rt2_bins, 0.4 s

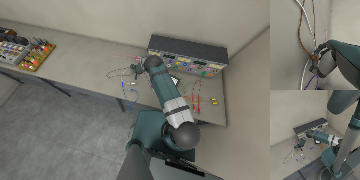R 637 359 867, 48 -20 -85, 38 92 0, 2, tips 16 34 106, 22 58 108, 6 44 69. Base. Camera -2 189 1778, 40 11 -91, 26 -96 0

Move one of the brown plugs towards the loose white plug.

0 95 136 137 128 128 138 255 128 129 127 129 127 127 128 128 126 128 128 128
